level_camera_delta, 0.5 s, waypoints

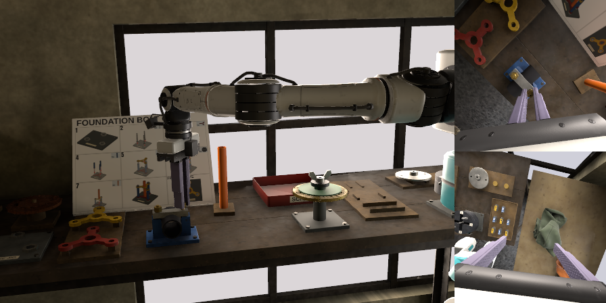R 997 148 1331, 0 100 0, 97 0 23, 128. L -125 377 1087, 0 100 0, 41 0 91, 16. Base. Camera 471, -1 22 97, 100 3 0

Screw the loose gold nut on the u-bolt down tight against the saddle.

R500500500 L500500500500486500515 B500500500
